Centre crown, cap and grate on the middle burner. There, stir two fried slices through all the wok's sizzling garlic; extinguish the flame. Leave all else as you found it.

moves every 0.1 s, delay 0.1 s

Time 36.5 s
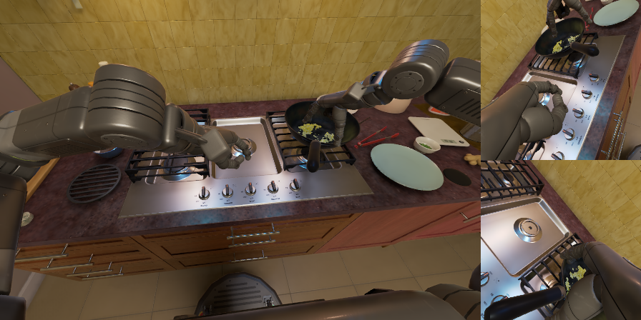C548 R560578349500600500457500590096t515488623i524606624m506606625r490540566l479539559e630542277 L494574308511599492444500417000t533422595i529390621m506460564r490462559l478463555e401552298 E494548

B498474500
B497470500
B496465500
L500499498 B496461500
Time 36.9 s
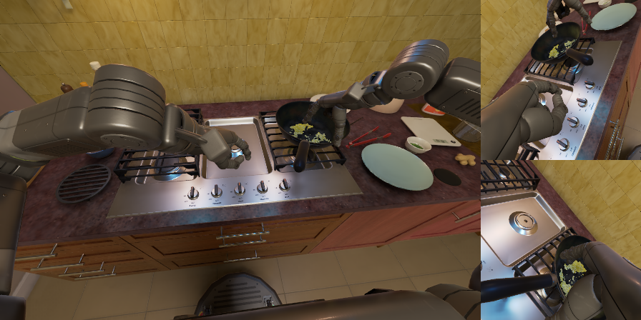C548 R559578349500600500457500590096t515488623i524606624m506606625r490540566l479539559e631542277 L494574308511599492444500417000t533422595i529390621m506460564r490462559l478463554e402552299 E494548

B496457500
B496453500
B495450500
B495446500
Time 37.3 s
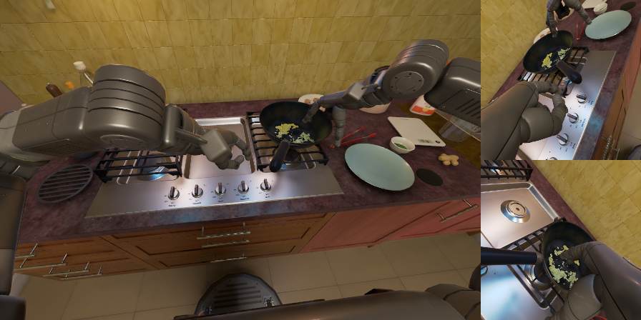C548 R559578349500600500457500590096t515488623i524606624m506606625r490540566l479539559e630542277 L494574308511599492444500417000t533422595i529390621m506460564r490462559l478462554e400552299 E494548

B495444500
B495442500
B494440499
B494438499
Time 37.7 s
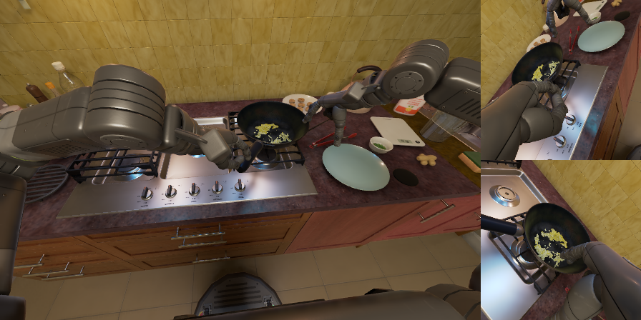C548 R559578349500600500457500590096t515488623i524606624m506606625r490540566l479539559e629542277 L494574308511599492444500417000t533422595i529390621m506460564r490462559l478462554e400552299 E494548

B494438500
B494438500
B494438500
B494439500
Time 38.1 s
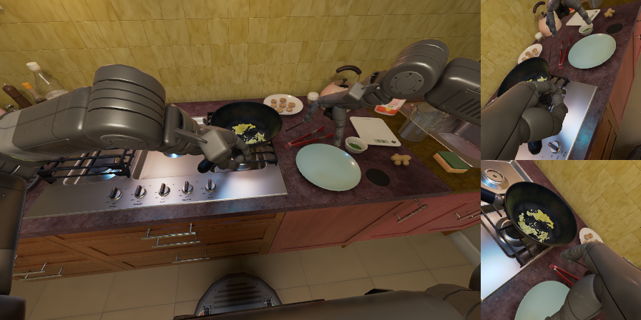C548 R559578349500600500457500590096t515488623i524606624m506606625r490540566l479539559e629542277 L494574308511599492444500417000t533422595i529390621m506460564r490462559l478462554e399552299 E494548

B494440500
B494441500
B494442500
B495445500
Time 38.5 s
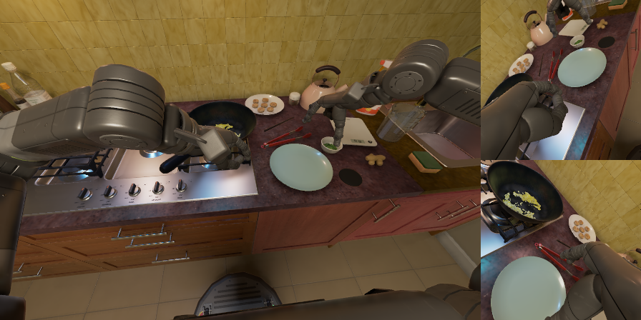C548 R559578349500600500457500590096t515488623i524606624m506606625r490540566l479539559e629542277 L494574308511599492444500417000t533422595i529390621m506460564r490462559l478462554e399552298 E494548

B495447500
B495451500
B496454500
B496458500
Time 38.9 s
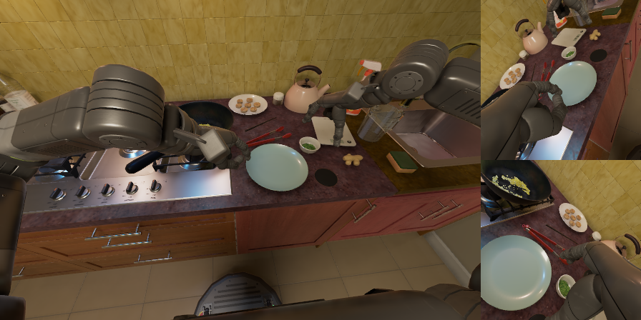C548 R559578349500600500457500590096t515488623i524606624m506606625r490540566l479539559e628542277 L494574308511599492444500417000t533422595i529390621m506460564r490462559l478462554e399552298 E494548

B496462500
B497467500
B498471500
B498476500
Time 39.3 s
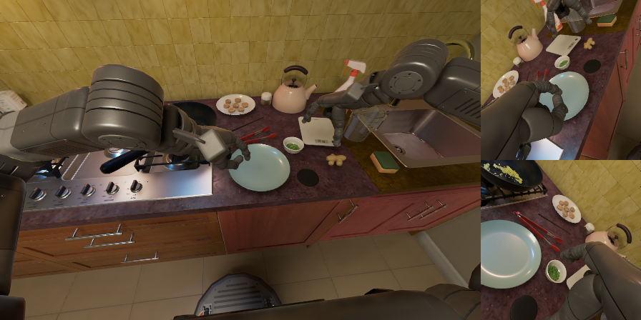C548 R559578349500600500457500590096t515488623i524606624m506606625r490540566l479539559e630541277 L493574308511599492444500417000t533422595i529390621m506460564r490462559l478462554e400552298 E494548

B498481500
B498486499
B499492500
hold
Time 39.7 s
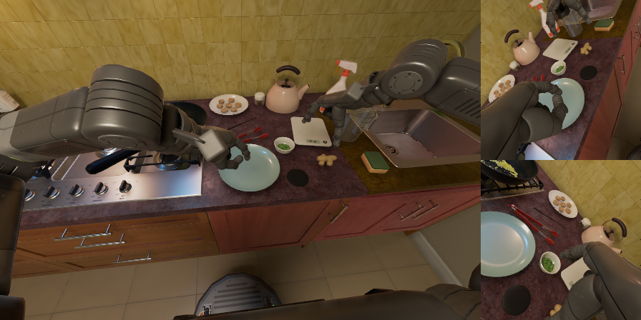C548 R559578349500600500457500590096t515488623i524606624m506606625r490540566l479539559e628541277 L493574308511599492444500417000t533422595i529390621m506460564r490462559l478462554e398552298 E494548

hold
hold
hold
hold
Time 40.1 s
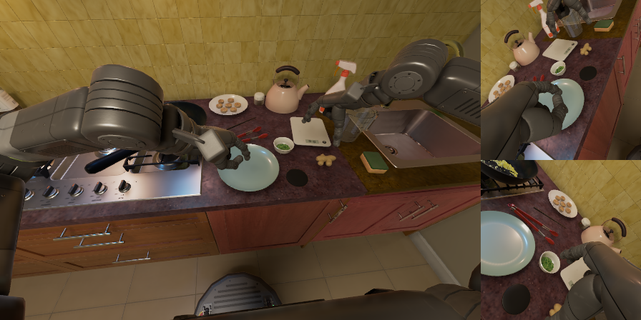C548 R559578349500600500457500590096t515488623i524606624m506606625r490540566l479539559e629541277 L493574308511599492444500417000t533422595i529390621m506460564r490462559l478462554e399552298 E494548

hold
hold
hold
hold
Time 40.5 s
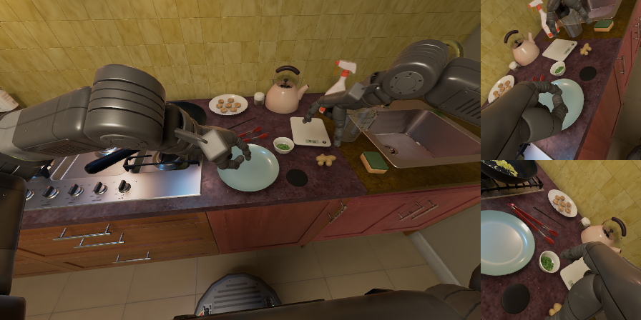C548 R559578349500600500457500590096t515488623i524606624m506606625r490540566l479539559e629542277 L494574308511599492444500417000t533422595i529390621m506460564r490462559l478462554e399552299 E494548

R498507499 L504506500500501499500
R499517500 L511514500500503499500
R499529501499500500500 L519523501500504498500
R499537501 L524529502500505497500
